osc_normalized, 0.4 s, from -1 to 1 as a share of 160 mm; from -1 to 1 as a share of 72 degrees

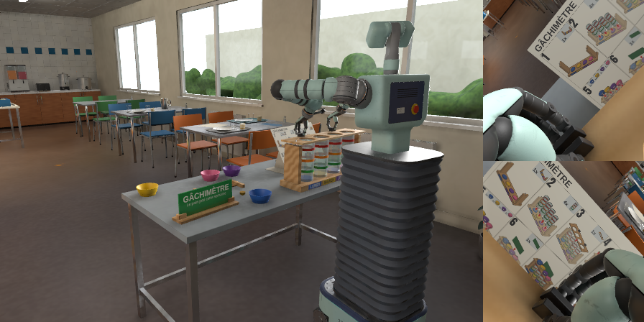R 510 -174 272, -6 -1 -100, 99 15 -6, 15, tips 11 26 104, 16 53 105, 3 54 104. L 471 96 272, -6 -1 -100, -99 -14 6, 15, tips 11 -26 104, 19 -54 105, 2 -54 105. Base. Camera -1027 1380 621, 83 -50 -25, -51 -86 -1

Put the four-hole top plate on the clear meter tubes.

[-0.001, -0.001, -0.059, -0.002, -0.012, -0.001, 0.99, 0.000, 0.000, 0.000, 0.000, 0.000, 0.000, 0.000, 0.000, 0.000, 0.001, 0.000, -0.058, -0.004, -0.013, 0.001, 0.99, 0.006, 0.001, 0.005, 0.000, 0.000, 0.000, 0.000, 0.000, 0.000, 0.000, 0.000, 0.000]
